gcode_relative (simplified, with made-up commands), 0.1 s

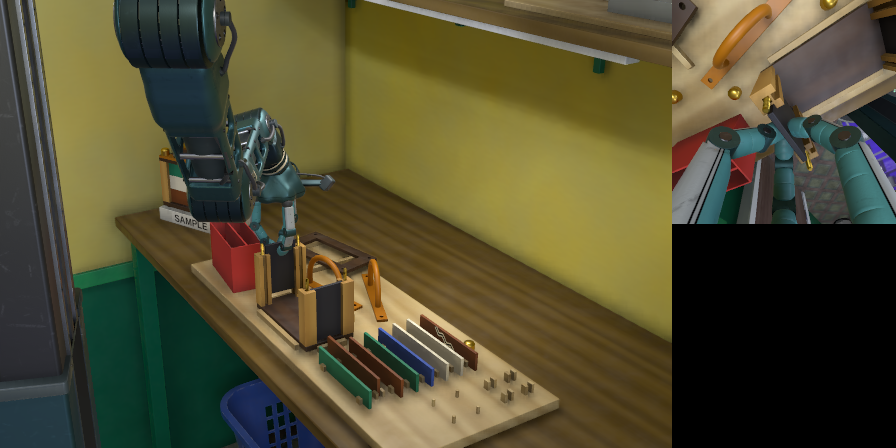R 247 488 140, -1 -7 -100, -66 -75 6, 1, tips 0 -7 150, 11 6 152, -6 3 151. Base. Camera 69 -985 813, 18 90 -39, 98 -19 -1

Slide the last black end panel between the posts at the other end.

G91 G1 X-0.1 Y0.4 Z-3.1 A0.0 B0.0 C0.0 S22.7
M100 (middle) -0.5 0.6 1.6
